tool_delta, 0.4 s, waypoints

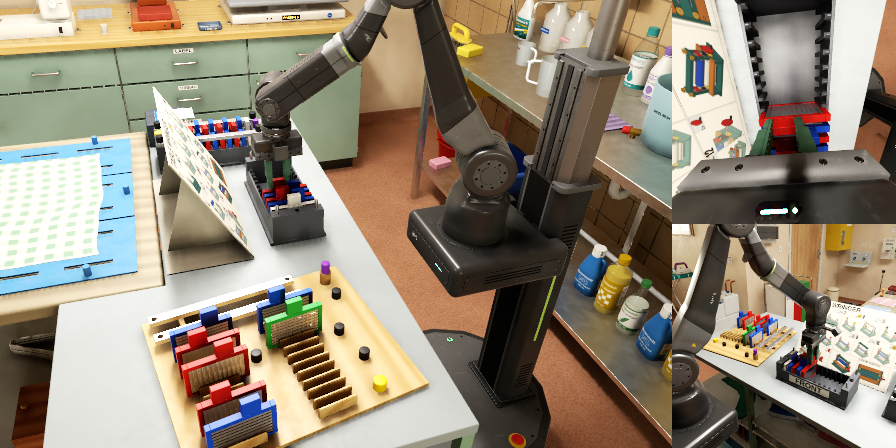R -121 687 1170, 0 100 -1, 94 0 33, 29. Base. Camera 1630, 2 57 82, 100 -3 0

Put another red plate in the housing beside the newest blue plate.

R500500500500500500513 B500500500
